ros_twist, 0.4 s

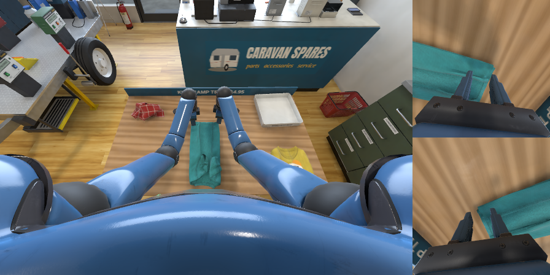R 618 -87 78, 4 1 -100, -97 22 -4, 40. L 604 84 77, 3 -1 -100, 99 12 3, 40. Base. Head 0 62. Camera 95 0 807, 47 0 -88, 0 -100 0

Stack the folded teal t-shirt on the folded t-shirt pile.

right_twist: {linear: {x: 0.017, y: 0.044, z: -0.031}, angular: {x: -0.02, y: 0.08, z: 0.45}}
right_gripper: {position: 0.040}
left_twist: {linear: {x: 0.053, y: 0.000, z: -0.031}, angular: {x: 0.01, y: 0.07, z: -0.21}}
left_gripper: {position: 0.040}
cmd_vel: {linear: {x: 0.000, y: 0.000}, angular: {z: 0.000}}
head: {pan: 0.00, tilt: 0.00}
